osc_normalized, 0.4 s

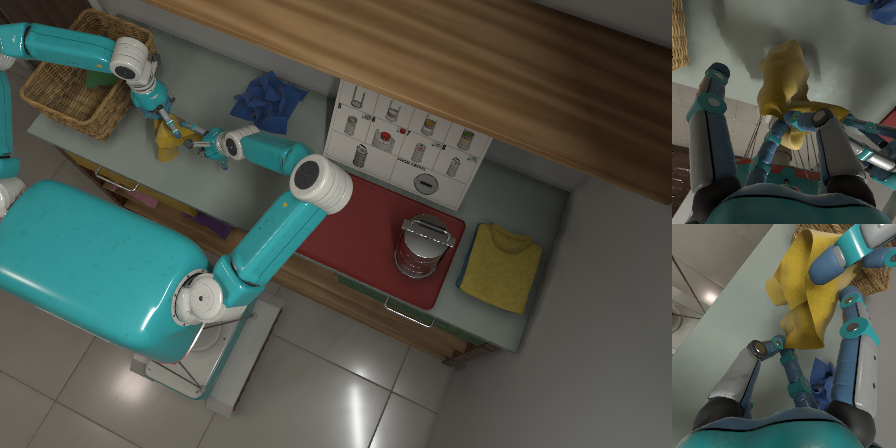R 404 -1 168, 6 73 -68, 99 -15 -7, 0, tips 0 -6 125, 76 0 122, 0 1 126, -83 0 119. L 414 107 232, -1 0 -100, 89 -46 -1, 0, tips 0 10 121, 75 0 122, 0 -3 122, -76 0 121. Base. Camera -44 -583 1330, 31 14 -94, 40 -92 0

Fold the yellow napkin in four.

[-0.002, -0.023, 0.029, -0.104, -0.071, 0.057, 1.00, 0.000, 0.000, 0.000, 0.000, 0.000, 0.000, 0.000, 0.000, 0.000, 0.000, 0.000, 0.000, -0.002, 0.043, -0.039, -0.002, 0.003, 0.052, 1.00, 0.000, 0.000, 0.000, 0.000, 0.000, 0.000, 0.000, 0.000, 0.000, 0.000, 0.000, 0.000, 0.000, 0.000, 0.000]
